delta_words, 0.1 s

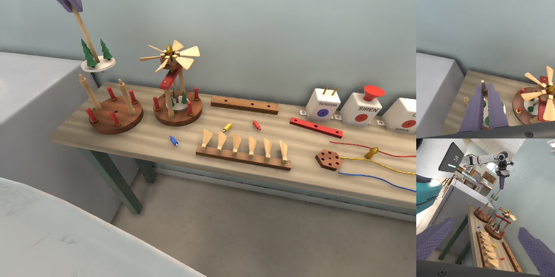R 360 201 40, -87 7 48, 41 -43 80, 128. L -292 112 486, -13 72 68, 98 -1 19, 9. Base. Head 24 49. Camera 465, 0 75 66, 100 0 0

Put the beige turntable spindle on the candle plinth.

R right 0 L left 24 down 43 away 19 tipaway 2 tipleft 1 close 9
